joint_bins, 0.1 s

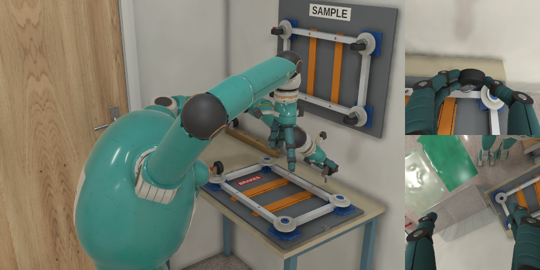R joints -4 140 51 101 139 -95 -46, 366 -243 1191, 0 0 -100, 0 100 0, 126, tips 0 -75 146, 12 74 147, -12 74 147. L joints 102 42 -83 93 -136 90 13, 646 130 950, 66 33 -67, 45 -89 0, 40, tips 0 28 144, 12 -29 146, -12 -29 146. Torso joints 445. Base. Camera 54 -1304 1691, 9 92 -38, 99 -11 -3

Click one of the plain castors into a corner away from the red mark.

128 128 128 128 128 128 128 255 128 128 128 128 128 128 128 128 128 130 116 129 114 129 127 126 51 128 128 128 128 128 128 128 128 128 128 128 128 128
